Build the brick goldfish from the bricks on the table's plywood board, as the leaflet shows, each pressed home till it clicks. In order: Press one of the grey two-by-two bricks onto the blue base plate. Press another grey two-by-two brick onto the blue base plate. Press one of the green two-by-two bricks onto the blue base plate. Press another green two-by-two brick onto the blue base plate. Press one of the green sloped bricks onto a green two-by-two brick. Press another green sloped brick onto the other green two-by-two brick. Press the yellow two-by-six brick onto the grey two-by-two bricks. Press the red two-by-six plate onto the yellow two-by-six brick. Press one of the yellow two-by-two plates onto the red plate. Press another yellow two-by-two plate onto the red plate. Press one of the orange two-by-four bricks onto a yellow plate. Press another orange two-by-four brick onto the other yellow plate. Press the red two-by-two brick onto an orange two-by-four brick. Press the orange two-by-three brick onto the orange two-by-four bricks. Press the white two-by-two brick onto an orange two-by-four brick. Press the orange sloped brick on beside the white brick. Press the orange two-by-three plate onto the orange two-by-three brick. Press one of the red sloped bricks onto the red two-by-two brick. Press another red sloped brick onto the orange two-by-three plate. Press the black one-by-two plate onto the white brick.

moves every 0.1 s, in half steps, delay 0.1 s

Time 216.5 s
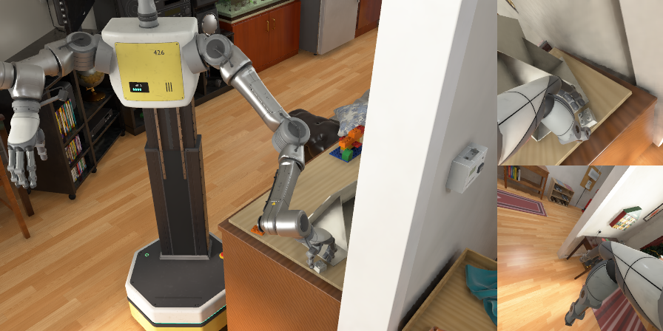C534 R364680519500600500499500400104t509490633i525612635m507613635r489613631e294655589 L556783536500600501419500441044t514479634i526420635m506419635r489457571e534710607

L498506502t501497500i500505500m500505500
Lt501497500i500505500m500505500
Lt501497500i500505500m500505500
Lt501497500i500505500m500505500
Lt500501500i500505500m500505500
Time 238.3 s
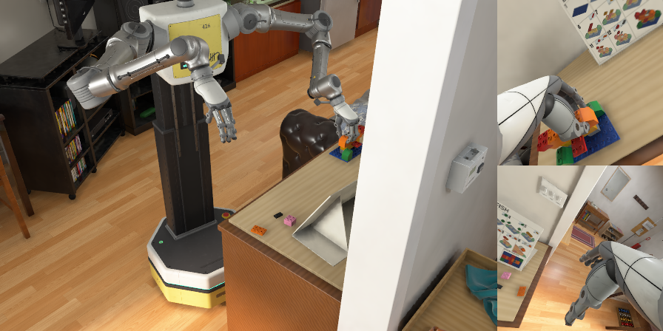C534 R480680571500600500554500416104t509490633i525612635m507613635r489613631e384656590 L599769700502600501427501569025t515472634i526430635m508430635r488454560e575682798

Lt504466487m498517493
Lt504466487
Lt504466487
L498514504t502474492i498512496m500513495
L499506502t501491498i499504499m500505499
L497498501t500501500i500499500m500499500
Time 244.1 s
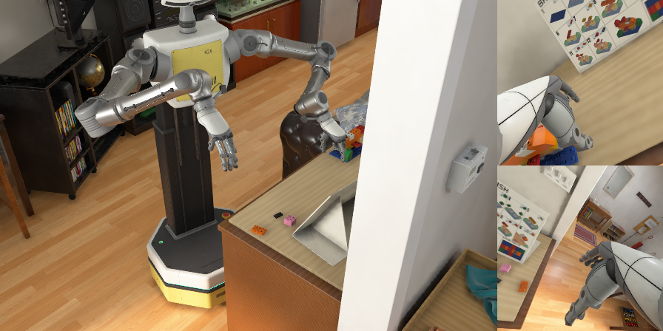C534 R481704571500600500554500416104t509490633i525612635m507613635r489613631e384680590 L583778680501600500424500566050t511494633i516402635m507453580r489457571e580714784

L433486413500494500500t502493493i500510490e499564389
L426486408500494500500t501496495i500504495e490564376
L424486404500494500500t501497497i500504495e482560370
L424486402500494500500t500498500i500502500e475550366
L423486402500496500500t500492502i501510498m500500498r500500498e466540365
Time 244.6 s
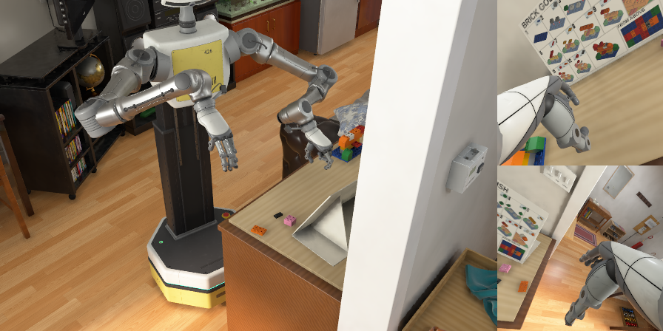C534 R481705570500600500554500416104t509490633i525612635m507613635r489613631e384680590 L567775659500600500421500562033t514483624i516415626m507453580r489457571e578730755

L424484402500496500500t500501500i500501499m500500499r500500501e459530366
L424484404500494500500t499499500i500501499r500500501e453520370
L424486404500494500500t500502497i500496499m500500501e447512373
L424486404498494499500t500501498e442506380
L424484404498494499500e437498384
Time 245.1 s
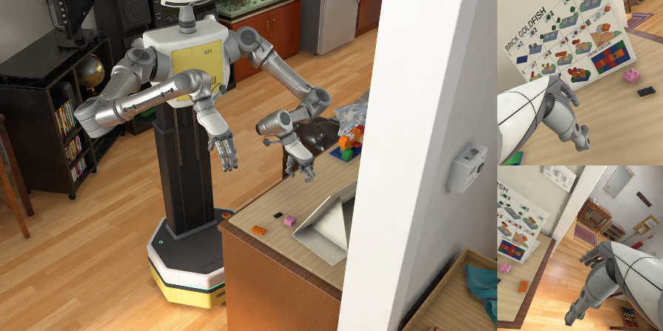C534 R481705570500600500554500416104t509490633i525612635m507613635r489613631e383680590 L545771629500600501418500557028t515480624i517419624m507453579r489457571e567738719

L425484405498494499500e432490391
L428486404497496501500e429484398
L426486403497496501500e423478402
L425488405498494499500e419470404
L426492408498494499500e431446408
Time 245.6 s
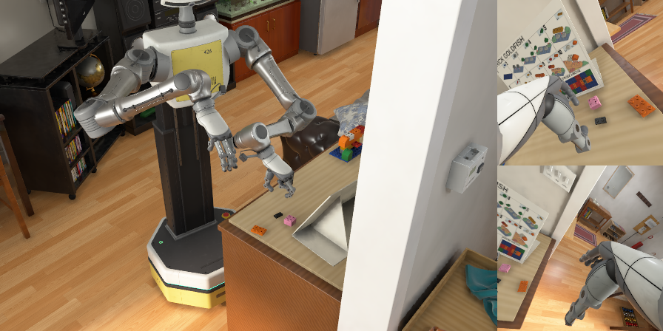C534 R480705570500600500554500416104t509490633i525612635m507613635r489613631e383680590 L524768601500600501415499552030t514481622i517418623m507453580r489457571e548735689

L435506417497496501500e445432419
L452522433e447454444
L473536463e457490473
L491542487e476510495
L500534500
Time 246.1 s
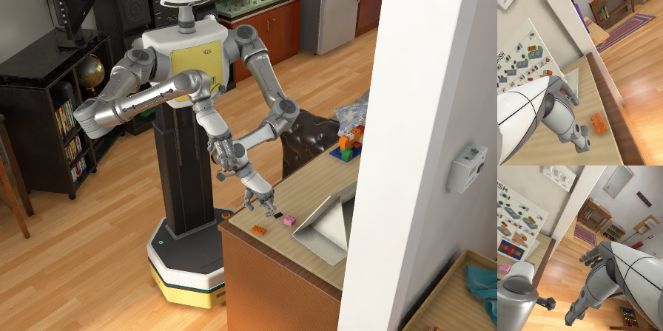C534 R480705570500600500554500416104t509490633i525612635m507613635r489613631e384680590 L508772581501600502413500549030t514481622i517418623m507453580r489457571e531724671

L503522504
L503510504
L501504503
hold
L500500504
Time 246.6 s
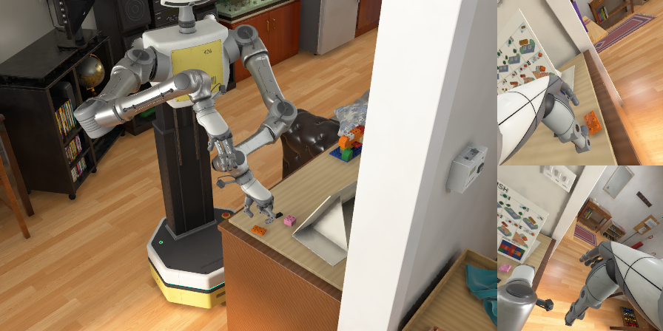C534 R480705570500600500554500416104t509490633i525612635m507613635r489613631e383680590 L508777581500600500413500550030t514481622i517418623m507453580r489457571e530726672

hold
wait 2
L501498503
hold
L503498504
L505498504
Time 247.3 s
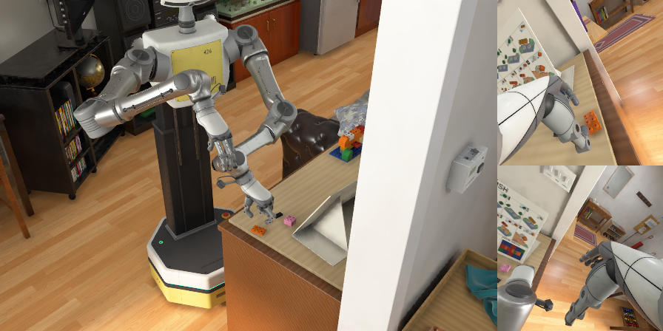C534 R480705570500600500554500416104t509490633i525612635m507613635r489613631e383680590 L508778581500600500413500550030t514481622i517418623m507453580r489457571e530726672

hold
hold
hold
L500508504498498499500
L497520505
L497530505500498500500
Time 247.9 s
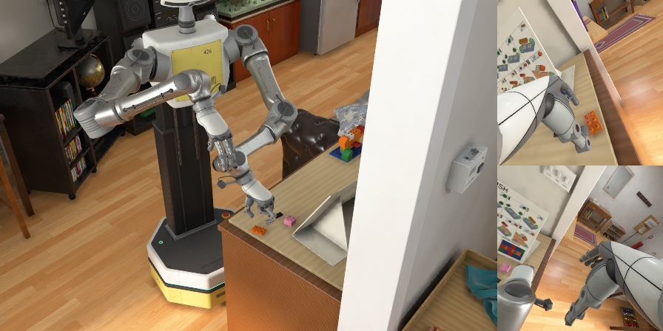C534 R480705570500600500554500416104t509490633i525612635m507613635r489613631e383680590 L509779581500600500413500549030t514481622i517418623m507453580r489457571e530727672

L500534504
L500530504
L501522503
L501512503
L501506503
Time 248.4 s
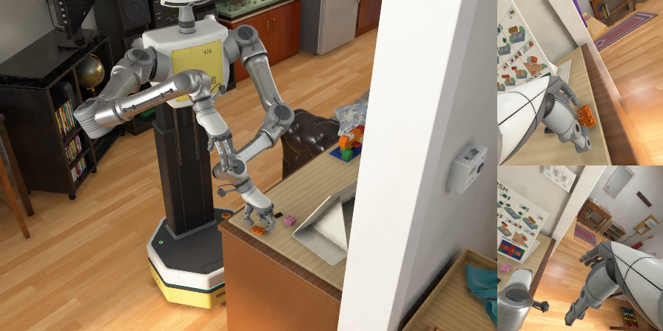C534 R480705570500600500554500416104t509490633i525612635m507613635r489613631e383680590 L509787581500600500413500548030t514481622i517418623m507453580r489457571e527730673

hold
hold
Lt500498500i500501500
Lt501495500i500505500
hold
Li500505500
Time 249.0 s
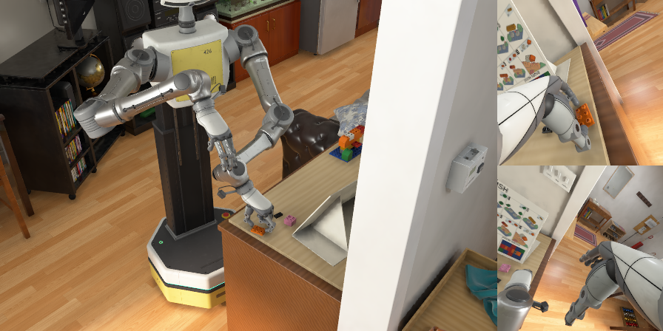C534 R480705570500600500554500416104t509490633i525612635m507613635r489613631e383680590 L509788581500600500413500549027t515479622i517420623m507453580r489457571e527731674

Lt501496500i501504500
Li501504500
Lt501496500i501504500
Lt500499500i500501500
Lt500496499i500504499m500500499r500500499
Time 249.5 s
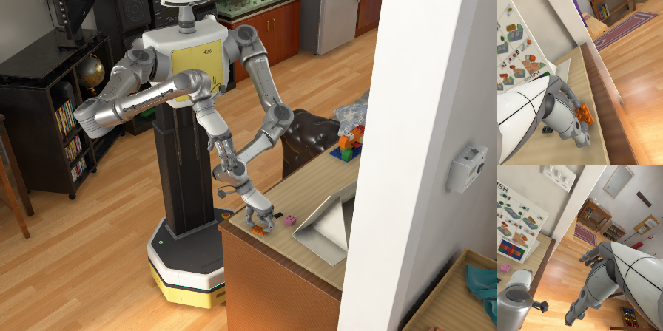C534 R480705570500600500554500416104t509490633i525612635m507613635r489613631e383680590 L509788581500600500413500549019t516474622i518426623m507453580r489457571e527731674

Lt500493499i500507498m500500496r500500497
Lt501492498i501508497
Lt500491498m500500497r500500497
Lt501491498m500500497r500500497
Lt500491498i501509497m500500497r500500497
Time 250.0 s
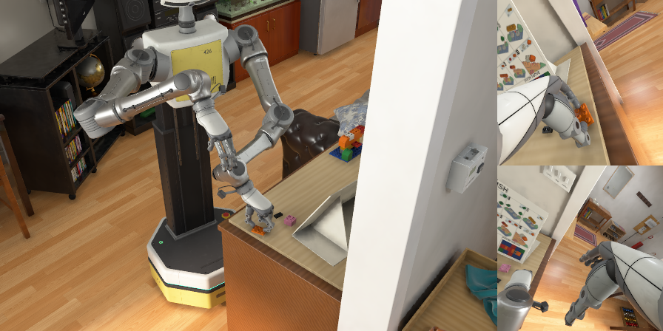C534 R480705570500600500554500416104t509490633i525612635m507613635r489613631e383680590 L509788581500600500413500549018t516474622i517426624m507453576r489457568e527731674

Lt500491498m500500497r500500497
Lt500491498m500500497r500499497
L500492504
L500482504t500491498m500500497r500499497
L503464504e512482493
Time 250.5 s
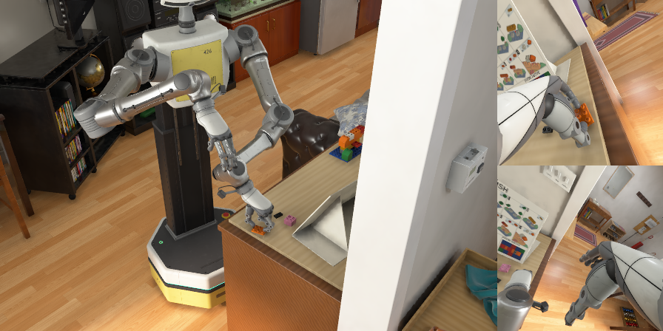C534 R480705570500600500554500416104t509490633i525612635m507613635r489613631e383680590 L509788581500600500413500549019t516474622i517426624m507453571r489456563e527731674

L505448503500504500500t500491498m500499497r500499498e519474491
L509430504500506500500e526472497
L516418508500508500500e534466498
L532406511500512500500t500491498r500499499e551460504
L550396517502516501500t500491498e563454512
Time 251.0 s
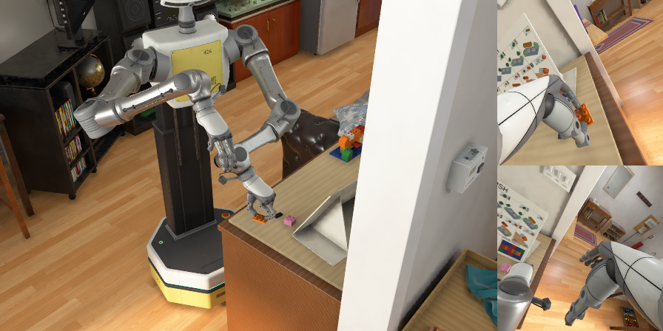C534 R480705570500600500554500416104t509490633i525612635m507613635r489613631e384680590 L511773582500600499415501552019t516474623i517426624m507452568r489455561e534724673

L568396521502518501500t500491498e574450522
L583402526500518500500t500491497
L592414530502520501500t500491497
L597422534502522501500t500491498
L602430537500524500500t500491498e578458559
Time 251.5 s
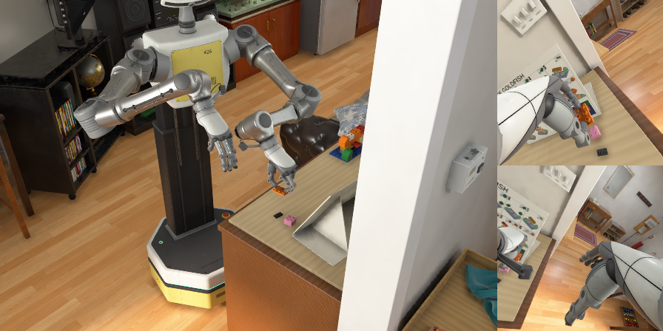C534 R480705570500600500554500416104t509490633i525612635m507613635r489613631e383680590 L529747587500600499425501566019t516474622i517426624m507452568r489454560e555712681

L607436541499526502500t500491498e579456568
L608442547501528503500t500491498
L607450550502530501500t500491498
L606458557500532500500t500491498
L603464562499536502500t500491498
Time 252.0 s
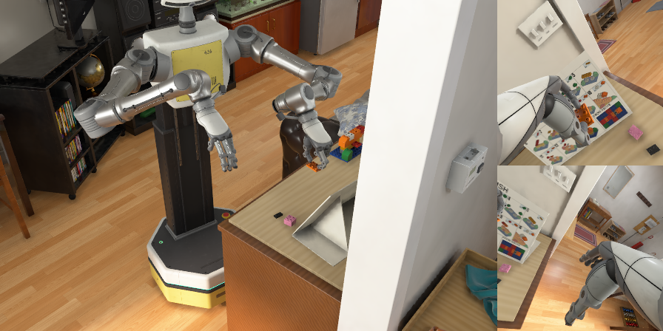C534 R480705570500600500554500416104t509490633i525612635m507613635r489613631e383680590 L558730598500600500444500583019t516474623i517426624m507452568r489454560e575702701

L600474569499538502500t500491498
L595482576500540500500t500491498e540474598
L587494583500544500500t500491497e533474599
L580502588499546502500t500491497
L573512594499544502500t500491498
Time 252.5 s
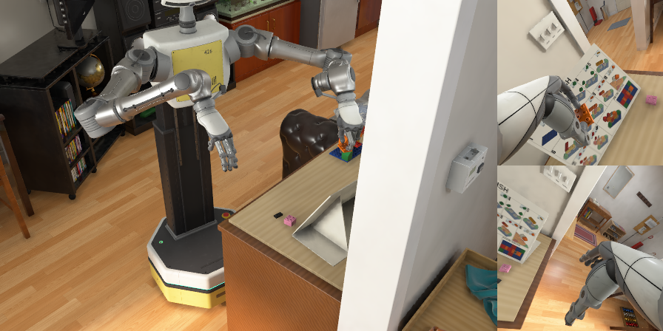C534 R481705570500600500554500416104t509490633i525612635m507613635r489613631e383680590 L585725617500600500479500598019t516474623i517426624m507452568r489454560e588695728

L564520599502544501500t500492498i501507498
L554526605502542501500t500492498
L546532610501540503500t500493499i501506499
L536538612501538503500t500495500i501504500
L528540610502536501500t499503502i499497502m500501513r500503511
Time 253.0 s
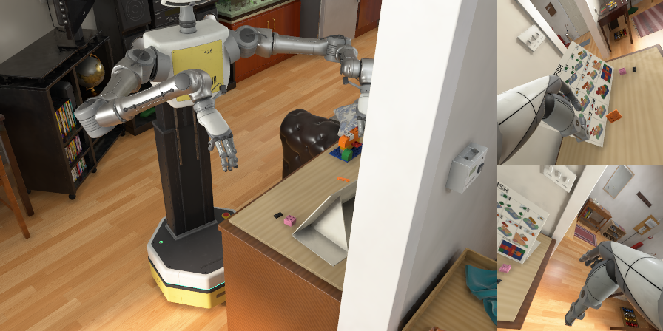C534 R481705570500600500554500416104t509490633i525612635m507613635r489613631e383680590 L602730644500600499519501598006t517465620i519435621m507452568r489454560e591691754

L514526573504522502500t500501502i500499503
L501510525t500498501i500502502
Lr500500503
L496500498502500501500t501495500i500506500
Lt501495500i500506500
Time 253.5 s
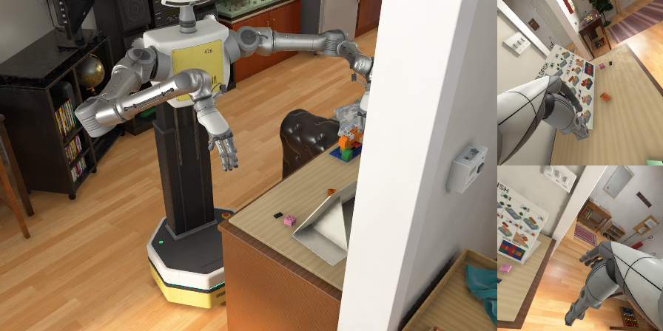C534 R481705571500600500554500416104t509490633i525612635m507613635r489613631e383680590 L606736659499600500536500593002t517463622i519437624m507453580r489457571e590690765

L496498503t501495500i501506499
L498498504t501495500i501505499
L499506506t501495500
L500516509t500498499i500503499m500500499
L504530515t500497499i500504498m500500497r500499498
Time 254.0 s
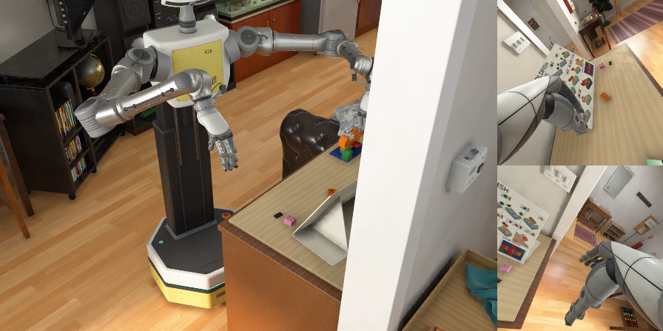C534 R481704571500600500554500416104t509490633i525612635m507613635r489613631e383680590 L606736659499600500536500593000t518457622i520443624m507453580r489457571e590690765

L509544524m500500496r500500497
L514560531i501504498m500500496r500500497
L517576539m500500497r500500497
L519594544499500497500m500500498r500499497
L520604547
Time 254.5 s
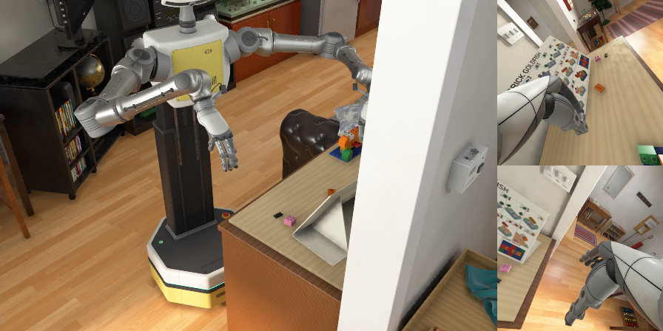C534 R481704570500600500554500416104t509490633i525612635m507613635r489613631e383680590 L609751666499600500536500593000t518457623i520444624m507453575r489456568e588695770

L518608542m500500499
L512604530e491546496
L504592515i500503499
L499572506
L497546501
